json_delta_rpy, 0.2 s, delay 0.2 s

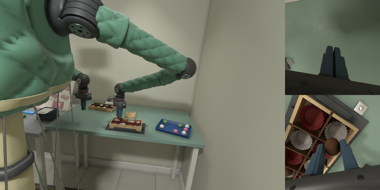R 566 -240 73, 0 0 -100, 62 78 0, 29. L 479 5 122, 0 0 -100, 26 97 0, 2. Base. Camera -492 -586 541, 95 16 -26, 19 -98 9

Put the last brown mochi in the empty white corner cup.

{"right": {"position": {"x": -0.2, "y": 0.7, "z": 0.3}}, "left": {"position": {"x": -0.3, "y": -0.6, "z": 0.2}, "grip": 0.05}}
